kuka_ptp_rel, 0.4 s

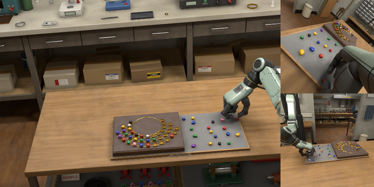R joints 13 32 70 38 -101 -86, 655 -7 27, 0 0 -100, 17 99 0, 8, tips 22 37 129, 24 76 130, 8 52 89, -14 48 80. Torso joints 699. Camera -637 890 1216, 78 -28 -56, -38 -92 -7

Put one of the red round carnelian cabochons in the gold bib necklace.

PTP_REL {A1 0.45, A2 0.10, A3 -0.91, A4 0.23, A5 0.51, A6 -0.42}
GRIP(8.6)
